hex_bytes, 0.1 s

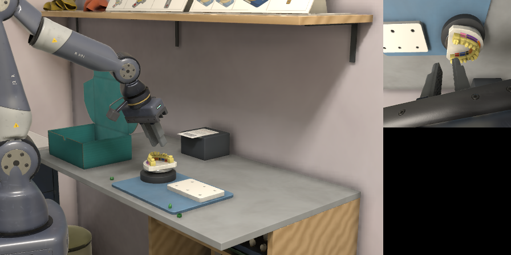R -90 357 1429, 35 90 24, -78 14 60, 20. Camera 480, 0 22 98, 100 0 0

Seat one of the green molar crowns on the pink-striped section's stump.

86079A7F77D4841722D19
